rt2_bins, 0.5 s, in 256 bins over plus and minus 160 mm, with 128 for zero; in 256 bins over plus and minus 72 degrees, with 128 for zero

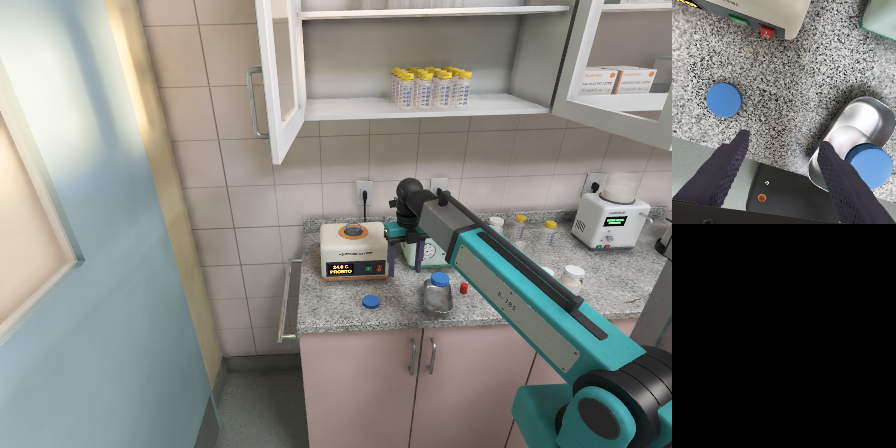R 288 -567 132, -1 0 -100, -98 -17 1, 76. Camera 524 361 804, -2 -88 -47, -100 4 -2

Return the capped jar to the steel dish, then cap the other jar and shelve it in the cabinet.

0 195 126 89 128 128 136 104
